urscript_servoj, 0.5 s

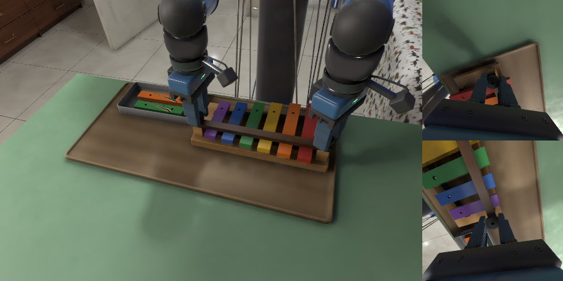R joints -3 7 99 0 -105 112, 474 -196 86, 0 0 -100, 94 -34 0, 26. L joints -19 19 82 0 -101 -113, 526 67 86, 0 0 -100, 75 -66 0, 26. Torso joints 731. Base. Camera 938 -68 515, -67 -15 -73, -14 99 -8
servoj([-0.0476, 0.1146, 1.7286, 0.0008, -1.8407, 1.9620]) # right
rq_move(185) # right
servoj([-0.3234, 0.3285, 1.4363, -0.0017, -1.7657, -1.9676]) # left
rq_move(185) # left
set_torso([0.731])
set_base([0.000, 0.000, 0.0000])

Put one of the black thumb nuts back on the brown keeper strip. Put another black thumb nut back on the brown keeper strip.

servoj([-0.0470, 0.1120, 1.7289, 0.0029, -1.8351, 2.6004]) # right
rq_move(144) # right
servoj([-0.3231, 0.3271, 1.4352, 0.0031, -1.7618, -2.6049]) # left
rq_move(144) # left
set_base([0.000, 0.000, -0.0002])
